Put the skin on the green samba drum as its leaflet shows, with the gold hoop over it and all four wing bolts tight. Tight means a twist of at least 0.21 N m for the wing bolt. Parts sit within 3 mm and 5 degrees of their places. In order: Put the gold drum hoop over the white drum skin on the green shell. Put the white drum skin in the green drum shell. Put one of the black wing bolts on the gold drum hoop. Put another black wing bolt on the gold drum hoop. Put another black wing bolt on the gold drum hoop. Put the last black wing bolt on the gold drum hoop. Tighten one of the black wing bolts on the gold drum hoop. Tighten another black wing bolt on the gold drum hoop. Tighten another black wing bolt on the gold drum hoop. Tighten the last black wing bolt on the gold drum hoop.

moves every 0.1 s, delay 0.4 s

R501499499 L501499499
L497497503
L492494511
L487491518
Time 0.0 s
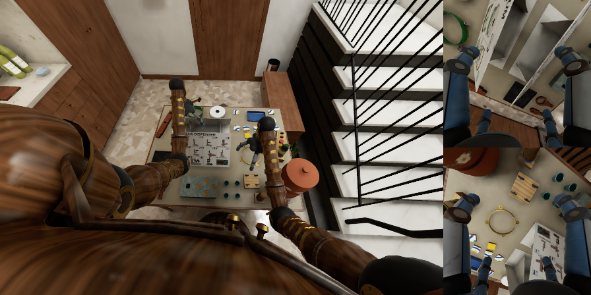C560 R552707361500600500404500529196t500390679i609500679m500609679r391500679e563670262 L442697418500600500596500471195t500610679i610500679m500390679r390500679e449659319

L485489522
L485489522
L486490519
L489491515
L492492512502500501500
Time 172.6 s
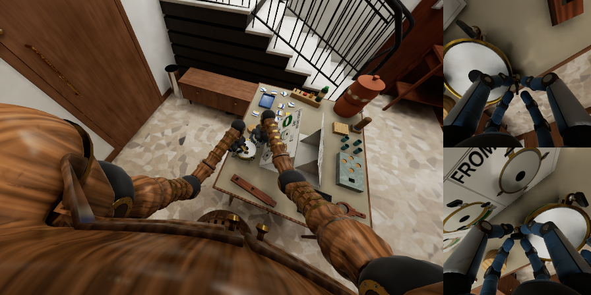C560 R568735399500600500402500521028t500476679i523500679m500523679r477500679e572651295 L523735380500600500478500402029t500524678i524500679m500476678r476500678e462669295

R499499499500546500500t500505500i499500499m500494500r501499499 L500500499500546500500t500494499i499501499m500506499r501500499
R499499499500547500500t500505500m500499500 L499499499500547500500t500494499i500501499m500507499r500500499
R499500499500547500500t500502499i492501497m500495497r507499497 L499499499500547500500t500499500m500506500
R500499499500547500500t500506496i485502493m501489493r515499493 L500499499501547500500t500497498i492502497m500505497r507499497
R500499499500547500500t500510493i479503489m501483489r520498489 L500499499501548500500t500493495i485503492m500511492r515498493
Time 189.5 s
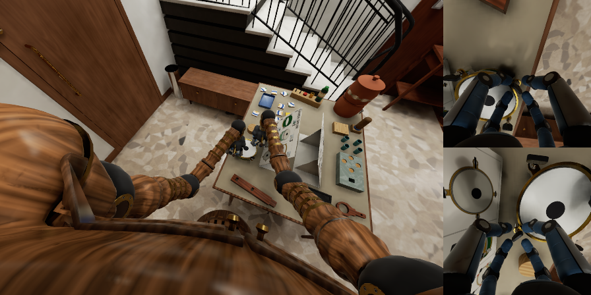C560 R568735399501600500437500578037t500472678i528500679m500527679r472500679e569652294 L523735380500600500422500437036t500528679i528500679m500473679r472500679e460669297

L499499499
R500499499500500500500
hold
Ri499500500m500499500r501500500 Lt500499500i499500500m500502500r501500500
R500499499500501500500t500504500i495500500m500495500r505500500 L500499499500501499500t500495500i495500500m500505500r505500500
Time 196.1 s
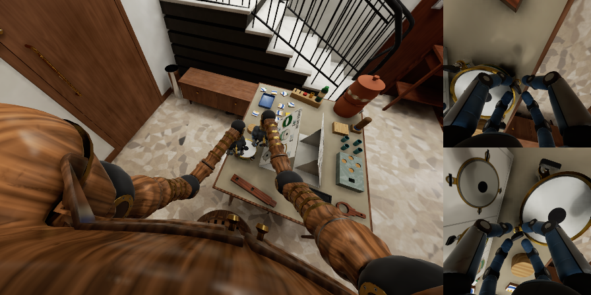C560 R568735399500600500426500567036t500472679i528500679m500527679r472500679e569652294 L523735380500600500433500426036t500528679i527500679m500473679r472500679e460669296

L499499499500499500500
R500499499500500500500
hold
hold
hold
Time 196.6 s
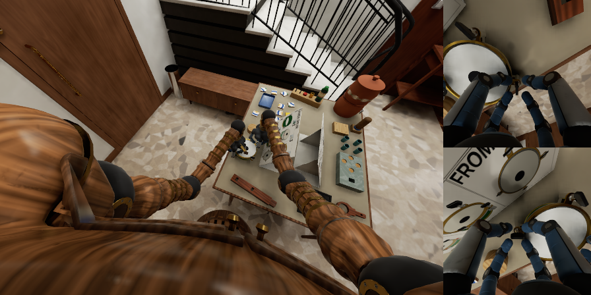C560 R568735399500600500403500524036t500472679i528500679m500527679r472500679e572651295 L523735380500600500477500403036t500528679i527500679m500473679r472500679e462669295

hold
hold
L500500499
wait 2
Rt500501500i499500500r501500500 Li499500500
R500499498500501500500t500506500i494500500m500495500r506500500 L499499499500501500500t500495500i495500500m500504500r505500500
R500499498500503500500 L499499499500502500500
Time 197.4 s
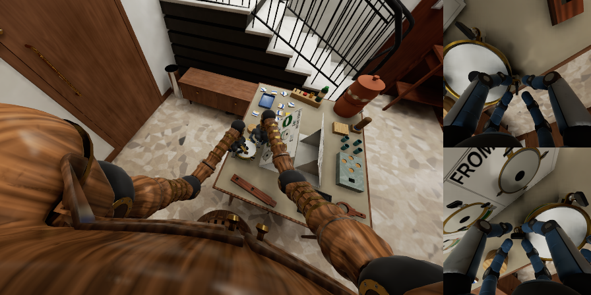C560 R568735399500600500403500523036t500472679i528500679m500527679r472500679e572651295 L523736380500600500477500403036t500528679i527500679m500473679r472500679e462669295

R499499499501503500500t500506500i494500500m500495500r506500500 L500499499500502500500t500495500i494500500m500505500r505500500
R499499499501503500500t500506500i494500500m500495500r506500500 L500499500501502500500t500495500i494500500m500505500r505500500
Rt500506500i494500500m500495500r506500500 L500499500501502500500t500495500i494500500m500505500r505500500
R500499499500505500500t500506499i493500499m500495499r506500499 L499499499500505500500t500495500i494500499m500505500r505500500
R500500499500521500500t500506500i493500499m500494500r507500499 L500499499500521500500t500495500i494500499m500505500r505500500
R500500499500538500500t500505500i496500499m500495500r501500499 L500499499500538500500t500495500i499500499m500505500r505500500
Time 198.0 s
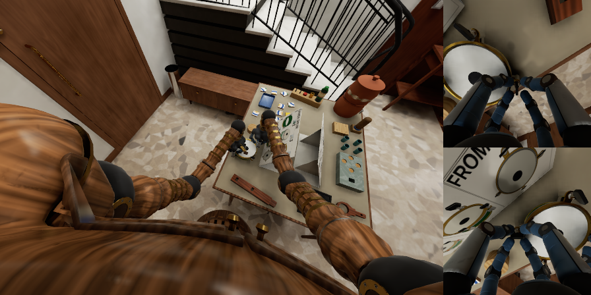C560 R568735399500600501404500527024t500479679i522500680m500523679r479500679e572652294 L523735380500600500474500403026t500522679i522500679m500477679r477500679e462669295

R499500498500546500500t500499500i499501499m500495500 L500500499500546501500t500495500i499501499m500505500r501499499
R499500498500548500500m500494500 L499500499500548501500t500500499m500506500
R499500499500547500500t500505498i493501497m500495498r508498497 L500499499500548500500m500506500r500499499
R500500499500547500500t500511495i486502493m501489493r515498493 L500499499500547500500t500496498i494502497m500505497r507499497
R500499499500547500500t500515492i480502489m501484488r520499489 L500499499500547500500t500490496i487502493m500511492r514499493
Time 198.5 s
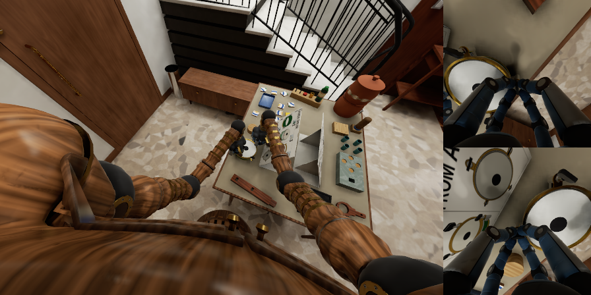C560 R568735399500600501423499563010t500487680i516499680m500516679r483502680e570652294 L523735380500600500438500422011t500515679i518499680m500484679r482501680e461669296

R500499499500547500500t500514492i480503489m501483489r519498489 L499499499500548500500t500486493i482501489m500517488r520498489
R500498500500547500500i482503489 L500499499500548500500i482502490m499517489
R500498499500547500500r517496490 L500498499500547501500r515497492
R500498499501547500500 L500498499501547501500
R500498499501547500500 L500498499500547500500i484504491r515496492
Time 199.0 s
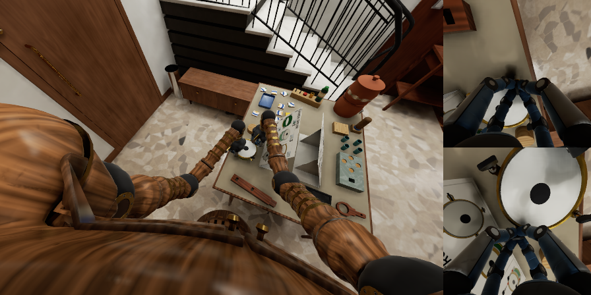C560 R568736399500600500503500600005t500488679i513498679m499513678r486503679e566652294 L523736380500600500400500502005t500512678i516498678m501487679r485502678e459669297

R500498499500547500500 L499498499500548500500
R500498499500548500500 L499498499500548500500
R500498499500549500500 L500499498500549500500
R500498499501549500500i483505490m501484490r517495490 L499499499500550500500e492497510
R500498499501549499500 L499498498500550500500i484505491r515494492
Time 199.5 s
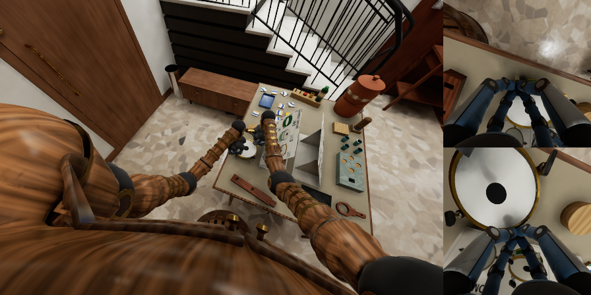C560 R568736398500600500580500559005t500489679i513498678m499513678r486503678e562652294 L523736380500600500440500580005t500512678i514497678m501488678r486502678e457668299

R501498499500537499500 L499498499500536500500
R501498499500516500500 L499499498500516500500
hold
Lt500488493r515493491
Ri483504490m502485491r517496490 L499498499i485504491m500515490r514495491
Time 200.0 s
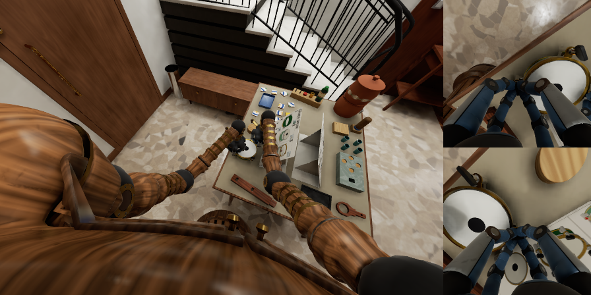C560 R568736398500600500596500472005t500489679i513498678m499513678r486503678e557652294 L523736380500600500528500596005t500512678i514497678m500488678r486503678e453667302

Rt500506497i492503496m501493496r508497496 L499498499t500494497i493503496m500507496r507496496
R501498500500499499500t500499500i501500500m499500500r499500500 L499498499500498501500t500501500i500501500m499500500r500500501
R501498500500498499500m500501500 Lt500501500i501500500m500499500r499500500
Rt500499500i502500500m500501500r499500500 L499499499500498500500t500501500i501500500m500499500r499500500
R500499499500498500500t500499499i502501499m501502499r499500499 L500499499500498500500t500501499i502500499m500498499r498499499
R500499499500498500500t500497499i503501499m501503499r497500499 L500499498500498500500t500503499i503500499m500497499r497499499
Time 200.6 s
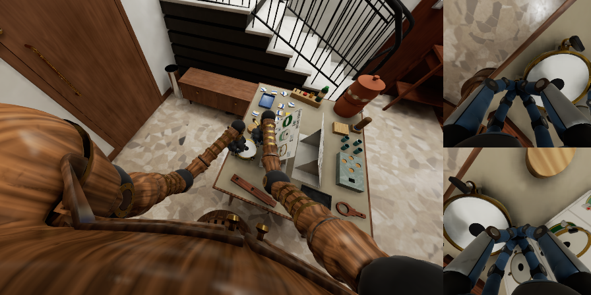C560 R568736398500600500594500465005t500488679i513498679m499513678r485503679e556652294 L523736380500600500536500593005t500512678i515497678m501487678r486503678e453667302

R500499499500487500500t500489499i510502500m501510500r491498499 L500499499500487500500t500511499i511502500m500489500r490497500
R500498498500470500500t500486500i512502501m501513501r488497500 L500499499500470500500t500513500i512502501m499487501r485497500
R500499498500460500500t500490501m501510501r492497501 L500499498500459500500i508502501r490498501
R500499499500457500500 L500499498501457500500t500504501i503502501r496499501
R501499498500457500500 L500499499501457500500
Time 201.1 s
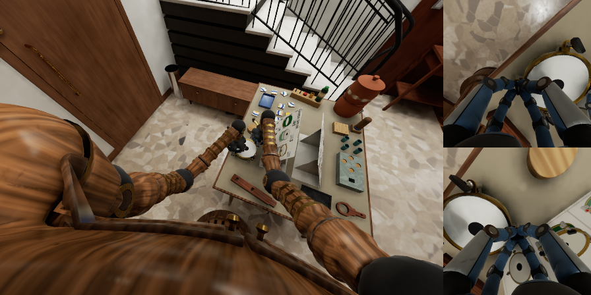C560 R568736399500600500595500468011t500485679i516498678m499516678r482504678e556651295 L523735380500600500532500595011t500515678i517497678m501485678r483503678e453667302

R500499498500457500500 L500499500500457500500
R500500499500457500500 L500500499500457500500
R500500499499457500500 L500500499500457500500
R500499499499457500500 L500499499500457500500
R499498499500458501500 L500499499500457500500
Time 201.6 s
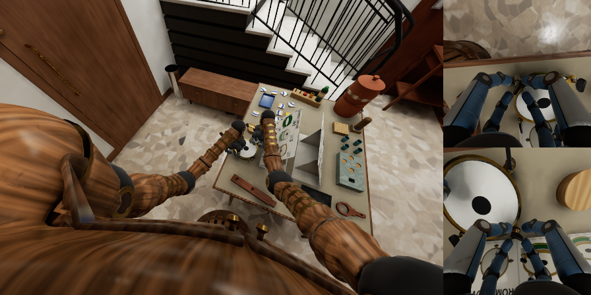C560 R568735399501600500592499538037t500472679i528499679m500528679r472500679e560652294 L523735380500600500462500592037t500528679i528500679m500472679r471500679e456668300

R500499499500469500500 L500499499500469500500
R500499499500486500500 L500499499500487500500
hold
L499499499501500500500
hold
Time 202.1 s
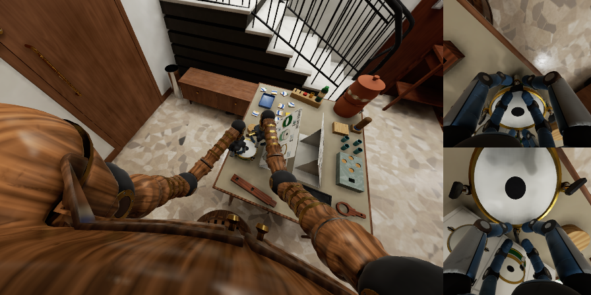C560 R568735399501600500534500594037t500472679i528499679m500528679r472500679e564652294 L523735380500600500406500534037t500528679i528500679m500472679r472500679e458668298

R500499498 L500499499
hold
hold
hold
hold
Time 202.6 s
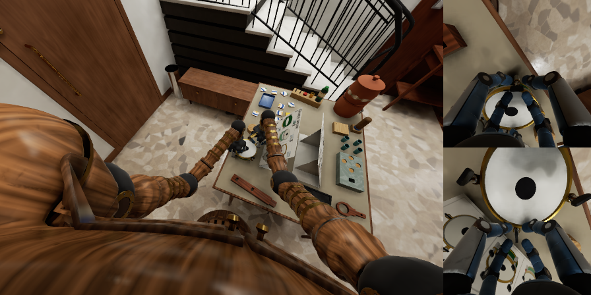C560 R568735399501600500522500597037t500472679i528499679m500528679r472500679e564652294 L523735380500600500403500522037t500528679i528500679m500472679r472500679e458668298

R500499499500499500500t500504500i496501500m500497500r504500500 L501499499499499500500t500497500i497500500m500503500r503500500
Rt500506500i494501500m500495500r505500500 L501499499499498500500t500495500i495500500m500505500r505500500
R500499499500498501500t500506500m500495500r505500500 L500499500500497500500t500495500i495500500m500505500
R500498499t500506500i494500500m500495500r506500500 L499499499500497500500t500495500i495500500m500505500r505500500
R500498499500500500500t500506500i494500500m500495500r506500500 L500499499500499500500t500495500i495500500m500505500r505500500
R500499499500501500500t500506500i494500500m500495500r506500500 L500499499500501500500t500495500i495500500m500506500r505500500
R500499499500501500500t500506499i494500499m500494499r506500499 L500499499500502500500t500495500i494500500m500506500r505500500
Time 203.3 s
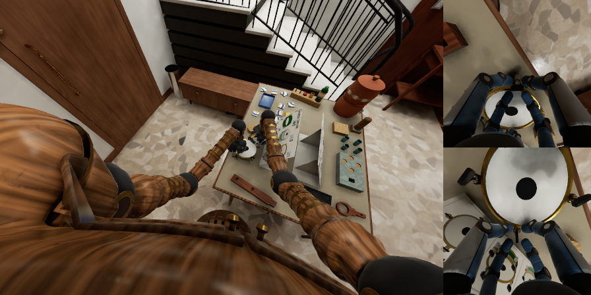C560 R568735399501600500522500598031t500475679i525500679m500526679r475500679e564652294 L524735380500600500402500521032t500525679i526500679m500474679r474500679e459668299

R500499499500504500500t500501499i494500499m500494499r506500499 L500499499500504500500t500495500i494500500m500506500r505500500
R500499499500517500500i494500500m500495500r506500500 L500500499500517499500t500500499i494500500m500506500r505500500
R500500499500530500500t500502499i499500499m500499499r501500499 L500500499500530499500t500501499i494500499m500501499r506500500
R499500499500535500500t500513494i487500492m498487492r512500492 L500501499500536500500i493500499r506500499
R498500499500536500500t500522487i475499482m497474482r523500483 L500501500501537500500i499500499r507500499
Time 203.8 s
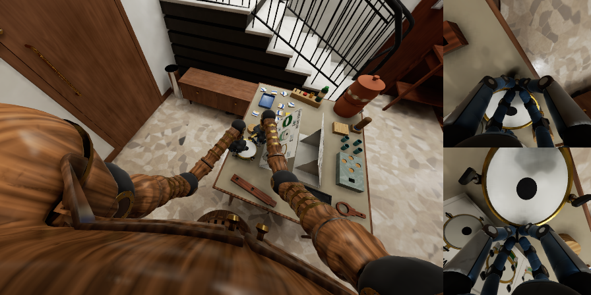C560 R568735399500600500521500598016t500484680i517500679m500519679r483500679e565652295 L524735380500600499402500520016t500518679i518500679m500482679r481500679e459668299

R499500499500536499500t500527482i467498475m496465474r530500477 L500500499501537500500t500490495i487500492m504516492r513500492
R500499499500535499500t500524484m495466476r527501480 L500500499500536500500t500481489i475500482m504529482r525500482
R500498499501531500500i469496477m495468477 L500500499500532500500t500477486i471499479m505534478r530500477
R500498500501527500500m494468477r526501482 L500499498500528500500t500476485i469499476m505534476r533500475
R499498500500526500500 L501498497500526500500t500476485i468499476m505535475r534500474
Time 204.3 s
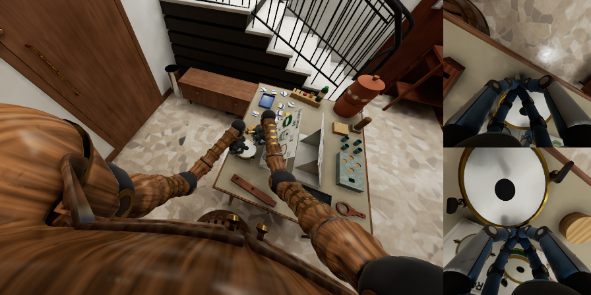C560 R568736399500600500567501574011t500486679i513502678m503516678r489500676e562652295 L523735381500600500425500567017t500520679i512500680m496483679r487500680e457668300

R500498499500525500500 L501498498500525500500m506534475
R500498499501525499500 L501498499500525500500
R499498500501525499500i468495476m491467476r524501482 L501499498500525500500
R499498500500525500500 L501499498500526500500
R499498500500524500500i468498476m495468477r527500479 L501498498500524500500
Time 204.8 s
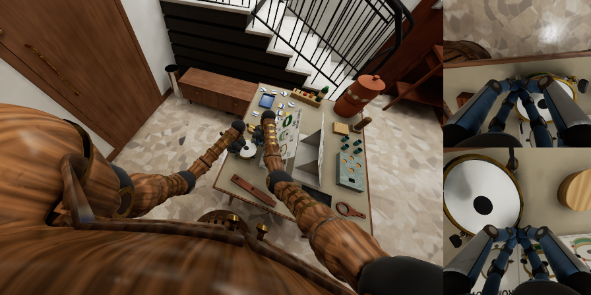C560 R568736398500600500597500526009t500487678i512502677m504515677r491500676e559652295 L523736380500600500475500597010t500517678i508501677m494488678r487501679e455668301

R499498500500515500500 L501498498499515500500
R499498500501506500500
L501499497500502500500
hold
L500499499500500500500
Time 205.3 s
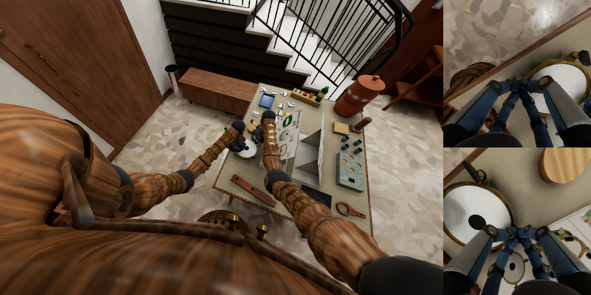C560 R569736398500600500598500480009t500487678i513502678m506515677r492501675e557652295 L523736381500600500520500598010t500517678i507501677m491488678r486501679e454667302

hold
hold
hold
L500499499500500500500
hold
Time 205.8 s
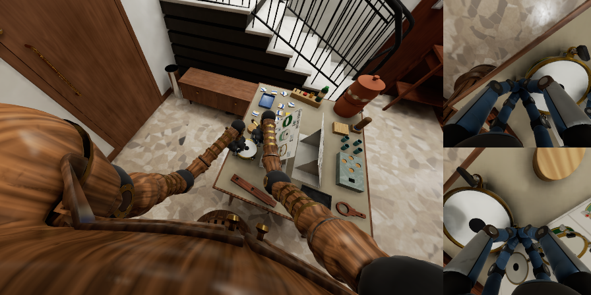C560 R569736398500600500597500476009t500487678i514502678m508515677r493501675e557652294 L523736381500600500523500597010t500517678i506501676m490488677r486501679e454667302

hold
Ri467497476m492469477 Lm510533475r535500473
Rm494469477 Lm508532475
Rt500518487i473497480m492474481r520499484 L501498497t500481487i477499481m509527479r529500478
R499497500t500502495i493496492m491493492r501499495 L502497496500503500500t500495494i497499493m509507491r509501490
Rt500487500i514496499m491513500r481500502 L502497495t500511500i521499502m509485500r487501499
R499496500t500486501i520496502m491519503r475500505 Lt500515502i523499503m509477503r480501501
Rt500480503i521497503m490521504r476500506 L501497498t500516503i526499506m511476505r479500503
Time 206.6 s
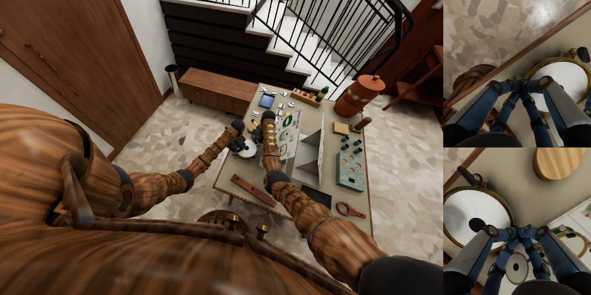C560 R569736398500600500597500476009t500487678i514502678m508515677r493501675e557652294 L523736381500600500522500597009t500517678i506501676m490488677r486501679e454667302

R500498498t500489501i511500502m497511502r488500503 L500497499i513500503m506486503r489500502
R501491499t500496501i503501501m500502501 L500490500t500502500m502497501r497499501
R501479499m501498500 L500479500t500499500i501500500m500502500r501499500
R505474489500495500500i499501500 L495475509499495500500
R511480474499488500500i499501500 L488480522499488500500r501499500
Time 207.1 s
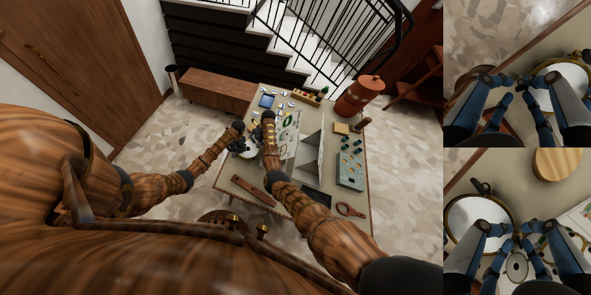C560 R568735399500600500597500475041t500471678i531498678m499532678r471501678e557652295 L523735380500600500525500597044t500532679i528500678m499468678r469502678e454668302

R509488463499484500500i498501500m501499500 L491488534500484500500m500501500
R500495458499482500500 L501495541500482500500
R490500456499481500500 L512498541500482500500m499501500r501499500
R482501458499481500500 L519498539500482500500
R476502464499482500500 L525499532501482500500
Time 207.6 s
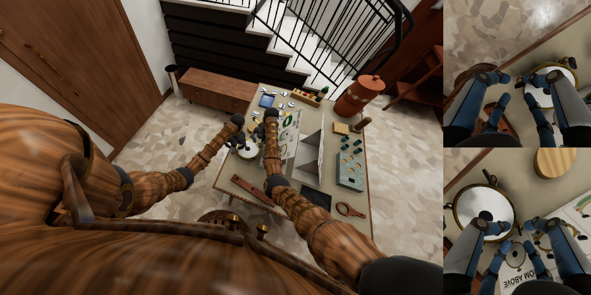C560 R571726394500600501599500484048t500467679i534499679m499534679r467501679e557656289 L521726385500600500516500599048t500533679i533500679m501466679r466501679e454666306

R471502472499484500500 L529500524501484500500
R471502481499486500500 L528501514501487499500
R476502490499489500500 L523500507502489499500
R484501495499481500500 L515500502502481500500
R494500498499466500500 L506500500501466500500
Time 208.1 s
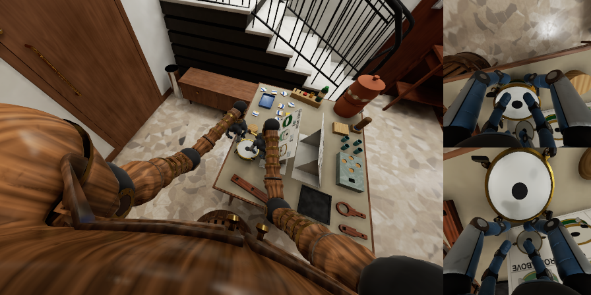C560 R564725372500600501598499518047t500467679i532500679m500533679r467501679e557667267 L528725407500600499482501598047t500533679i533500679m500467679r467500679e463654325

R499500499499456500500 L501499499500457499500
R500499499499453501500 L500499498500455499500
R500499499499453501500 L500499498500454500500
R500499499500453500500 L500500499500454501500
R500500499500453500500 L500499499500455500500
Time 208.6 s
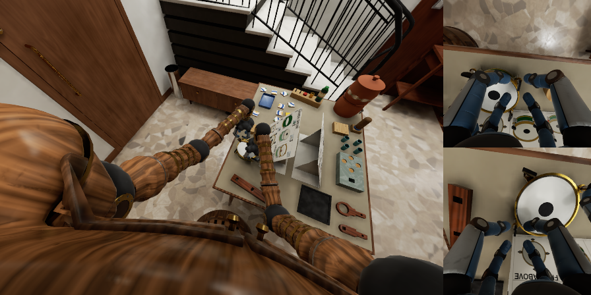C560 R554726367501600500584499555047t500467679i532500679m500533679r467501679e556669263 L538726412500600500445500584047t500533679i533500679m500467679r467500679e473647330

R500500499500453500500 L500499499500454500500
R499499499500454500500 L500499499500454500500
R499499499500454500500 L500499499500455500500
R500499499500453500500 L499499499500455500500
R500499499500453500500 L499499498500454500500
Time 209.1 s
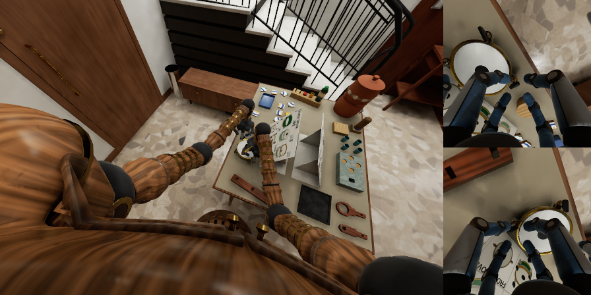C560 R554726367500600500508500600047t500467679i532500679m500533679r467501679e559669263 L538726411501600500401501511047t500533679i533500679m500467679r467500679e476649327

R500499499500453500500 L499499498500454500500
R500499499500453500500 L500499499500454500500
R500499499500454500500 L500499499500454500500
R500499499500454500500 L500499499500455500500
R499499499500453500500 L499499499500455500500
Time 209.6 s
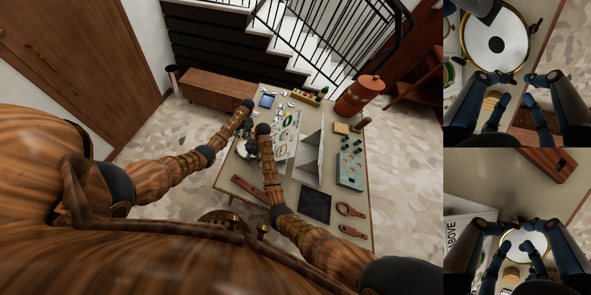C560 R554726367500600500427500568047t500467679i532500679m500533679r467501679e561669263 L538726411501600500429501430047t500533679i533500679m500467679r467500679e479649324

R499499499500456500500 L499499499500457500500
R500500499500474500500 L499499499500474500500
R500500499500492500500 L500499499500492500500
hold
L499499499500500500500
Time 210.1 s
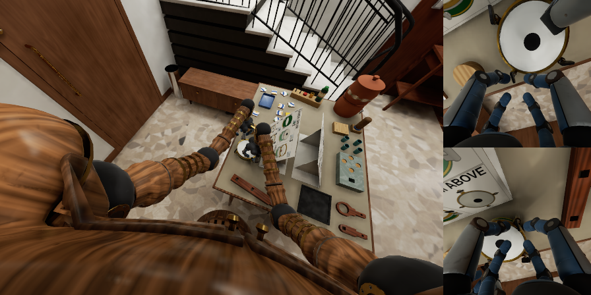C560 R554726367500600500401500484047t500467679i532500679m500533679r467501679e564669264 L538726412501600500509500400047t500533679i533500679m500467679r467500679e483650322

hold
hold
hold
L499499498
R499500499
hold
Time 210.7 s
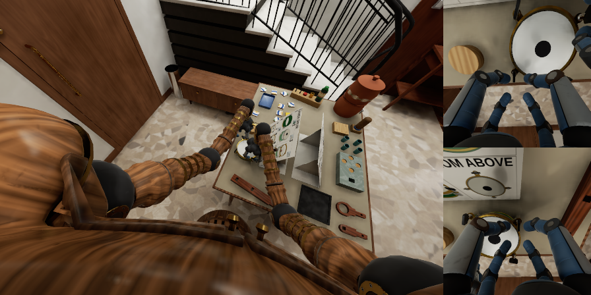C560 R554726367500600500408500462047t500467679i532500679m500533679r467501679e564669264 L538726412501600500532500405047t500533679i533500679m500467679r467500679e485649321

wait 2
Rt500505500i495500500m500495500r504499500 L500506497500498501500t500494500i495500500m500505500r505500500
L500514496500495501500
Rt500505500i495500500m500495500r505500500 L500517497t500494500i494500500m500505500r506500500
Rt500505500i495500500m500494500r505500500 L500515498501500500500t500494500i494500500m500506500r506500500
Rt500505500i495500500m500495500r505500500 L500510498501502500500t500494500i499500500m500505500r506500500
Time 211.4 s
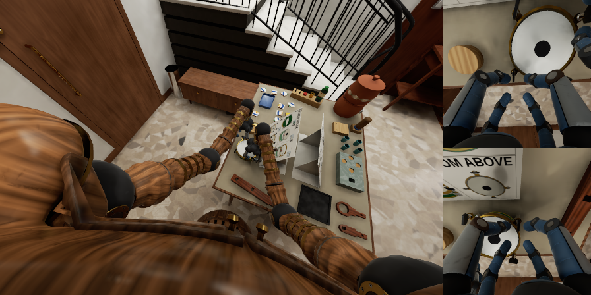C560 R553726367500600500408500462047t500467679i532500679m500533679r467501679e564669264 L538726411501600500532500405047t500533679i533500679m500467679r467500679e484650321

Rt500505500i494500500m500494500r505500500 L499506498500502500500t500494500m500506500r506500500
Rt500505500i494500500m500494500r505500500 L499502498500502500500t500494499m500506499r506500499
Rt500505500i494500500m500494500r505500500 L499500498t500494499m500506499r506500499
Rt500506500i494500500m500494500r505500500 L499499499500502500500t500495500m500506500r506500500
Rt500506500i494500500m500494500r505500500 L499499499500505500500t500496500r505500500
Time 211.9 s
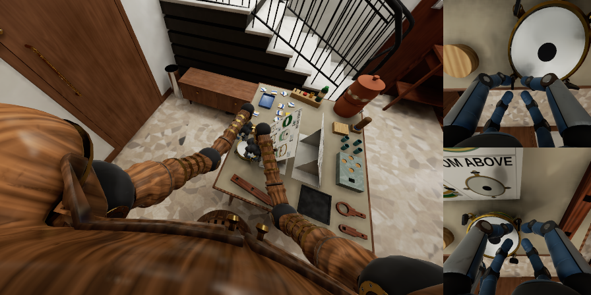C560 R553726367500600500408500462031t500475679i525500679m500525679r474500679e564669264 L538734410499600500535500406029t500523679i527498680m500475679r475500679e485649321

Rt500506500i494500500m500494500r505500500 L499499498500521500500t500495500m500505500r505500500
R500500499t500506499i493500499m500493499r506500499 L499500498500539500500t500495500m500501500r506500500
R501506497500502500500t500506499i493500499m500493499r506500499 L500500498500547500500t500495500m501500499r505500500
R501514495500504500500t500506500i493500499m500493499r505500500 L500500498500549500500t500495500r506500499
R500517496m500494499r505500500 L499500498499549500500t500495500r507501499
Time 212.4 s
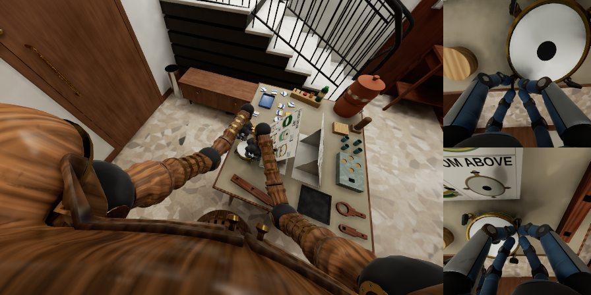C560 R553726367500600500408500462014t500484679i517500680m500517680r481500679e564669264 L538735411499600500530500405013t500515679i528498679m500482679r484500679e485649321

R500516498501502500500t500505499r506500500 L499499498499548500500t500497498i494503498m502506498r506501497
R499518499500502500500r508500499 L500500499500548500500r506502496
R498519499500502500500t500506497i496500498m501492496r507500496 L501501499500549501500t500498497m504509497
R498519499t500507496i494500497m501490495r508500495 L500501500499549501500
R498519499501501501500 L500500500499548500500t500493496i493500496m505513493r511502493
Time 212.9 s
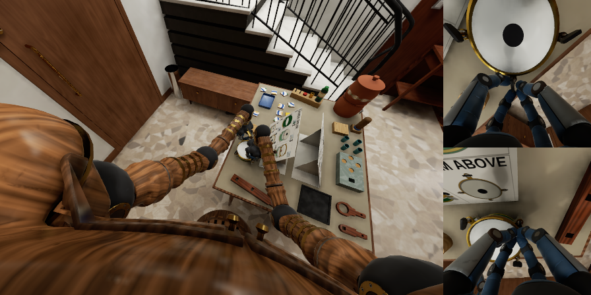C560 R554730367500600500406500465003t500490681i510500680m499511681r486500680e564669263 L538735411500600500448500414009t500509680i528497679m497481680r488498681e482649324

R497518499501501501500i495500499 L500500499499548500500t500488493i487500493m505519489r518501489
R497518498501505501500t500505497i495500499 L500500499499548500500i487500493m505519489r519501488
R497518498501522501500i496501499 L500499500500548500500t500488493i491501495m504519489r518501489
R496518498501539500500t500505497m500491495 L499499500500548500500
R496518498501547500500t500505497i497502499 L499499501500548500500
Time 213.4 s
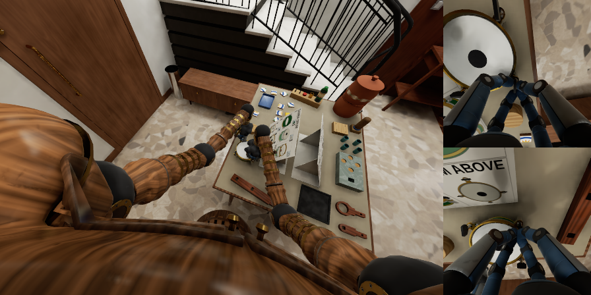C560 R555730368501600499405501469002t500491680i509501678m499512681r487500681e564669265 L538735412500600501400500490007t500510679i522500677m495483679r489499679e478648328

R496517497501549500500i498503500 L499498501500548500500
R496517497500549501500t500505497r507501496 L499498502500549500500
R497516497500549500500t500508495i497503500m501489494r510501494 L499498503500549500500i491503496
R496515496500549500500t500510495i496502500m502488494 L498498504500548500500m503518490
R497515495500550500500i496502500 L498498503500544500500
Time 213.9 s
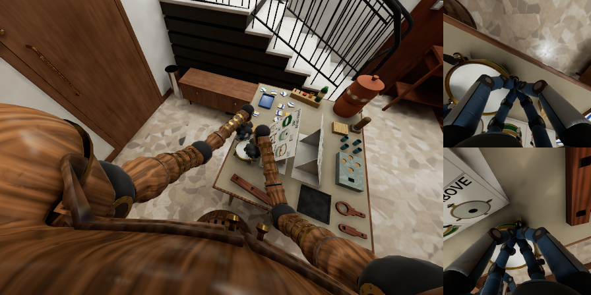C560 R555731368501600500402501519002t500489680i508500676m498511681r487499681e563669265 L539735411499600500432500574004t500508678i519498675m496485678r490498678e475648330

R497515495500550501500i496501500r510501494 L498498503500527500500i492504496
R497515496500549501500i496500500 L499498503501510499500m503518489
R497515496499549500500t500510495 Lm502518489
R497515496499549500500i496500500 L499499502500499500500m502519489
R497515497500549501500
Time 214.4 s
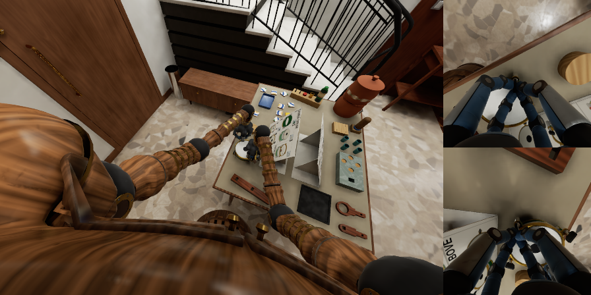C560 R555731368501600501457500590003t500489680i505501674m497511681r488499680e561669264 L539735410499600500517501599004t500508678i519498676m496484679r490498679e472646333

R496515498501549501500i496499500 Lm501518489
R496515499500549500500t500511495i495499500m504486493 Lt500491494i494502497m501516491r515501491
R497515499500549500500 L499499501t500489494i492502496m504516491r516501490
R498515500500549500500 Lt500492495i497502498m504512493r512501492
R499516500500549500500 Lr512501493
